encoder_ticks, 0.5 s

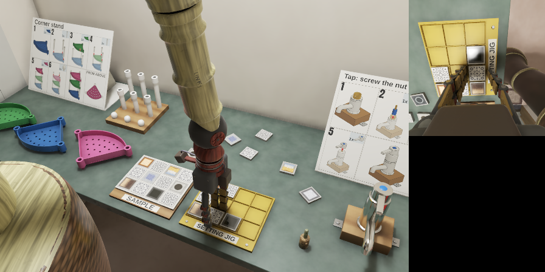R joints 56 34 41 96 0 9 57, 289 -381 32, 0 0 -100, -92 39 0, 55. Torso joints 429. Camera -285 -439 773, 76 9 -64, 7 -100 -6
2684,2433,2515,3143,2044,2145,2702,55,429

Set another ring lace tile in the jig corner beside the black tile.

2670,2410,2506,3154,2044,2165,2717,55,429
